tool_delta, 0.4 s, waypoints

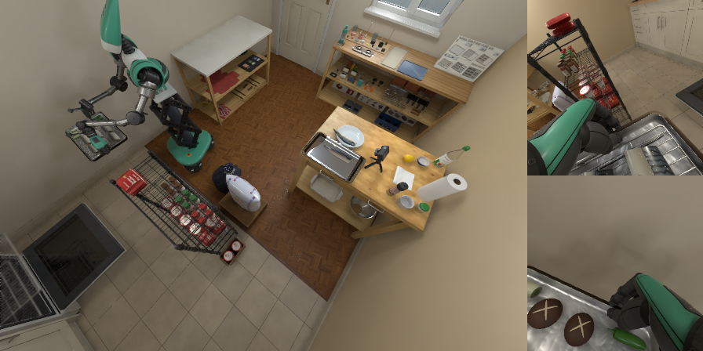R -1433 1146 1073, -26 96 -12, -74 -12 66, 0, tips 15 40 124, 21 52 126, 4 53 125, -12 53 122, -28 53 110. L -1182 1147 722, -18 97 -16, -74 -3 67, 0, tips 14 -40 124, 21 -53 125, 2 -52 123, -13 -52 122, -29 -50 109. Base. Camera 2077, 2 90 43, 100 -2 0

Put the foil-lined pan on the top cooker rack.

R500500498500500501501t501533483i498480490m501493497r501495498l503495498 L500500498500500499500t505466481i499513494m502510494r500503499l502504498 B541516499
